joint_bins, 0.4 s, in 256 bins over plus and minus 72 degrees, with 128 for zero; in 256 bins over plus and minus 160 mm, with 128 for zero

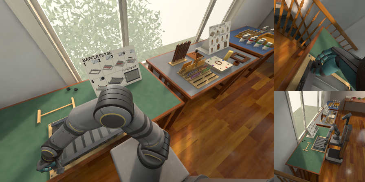R joints -40 24 24 113 14 11 -34, 244 434 50, 0 -1 -100, 17 98 -1, 23, tips 12 21 105, 20 56 105, 5 57 105. Torso joints 482. Base. Camera 6 121 651, 56 -33 -76, -51 -86 0

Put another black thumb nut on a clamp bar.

49 131 52 129 105 130 203 66 128 128 128 128 128 128 128 128 128 128 128 128 128
